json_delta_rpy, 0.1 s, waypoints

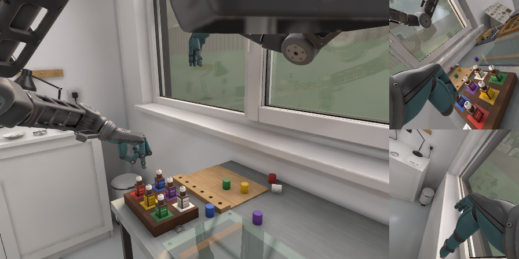R 672 -44 421, 0 0 -100, 100 1 0, 96, tips 15 -12 123, 21 106 124, 4 106 125, -13 107 122. L 413 209 124, -5 -30 -95, 16 94 -31, 0, tips 21 -44 80, 17 -48 124, 6 -44 74, -10 -40 66. Camera -325 234 432, 93 -25 -27, -26 -96 -3

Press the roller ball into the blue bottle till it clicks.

{"right": {"position": {"x": -0.1, "y": -0.3, "z": 0.0}}, "left": {"position": {"x": 15.1, "y": -43.3, "z": -3.2}, "rotation": {"roll": -0.2, "pitch": 0.0, "yaw": 0.0}, "thumb": {"thumb_x": 0.0, "thumb_y": -0.1, "thumb_z": 0.0}, "index": {"index_x": -0.2, "index_y": -0.2, "index_z": 0.4}, "middle": {"middle_x": 0.0, "middle_y": 0.0, "middle_z": -0.1}, "ring": {"ring_x": 0.0, "ring_y": 0.0, "ring_z": -0.1}}}
